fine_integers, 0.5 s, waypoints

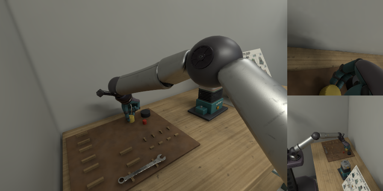R 769 16 38, 0 -1 -100, 76 -65 0, 36, tips 15 21 124, 24 72 125, 6 72 125, -10 40 66, -21 39 60. Base. Camera 178 225 417, 82 -41 -40, -48 -87 -9
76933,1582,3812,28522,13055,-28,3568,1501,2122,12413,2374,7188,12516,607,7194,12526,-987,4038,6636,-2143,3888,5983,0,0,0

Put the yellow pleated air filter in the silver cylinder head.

76970,1573,3936,28524,13053,-25,1823,1600,3438,12133,2256,6660,12424,607,6669,12343,-985,4037,6215,-2049,3888,5666,3,3,1
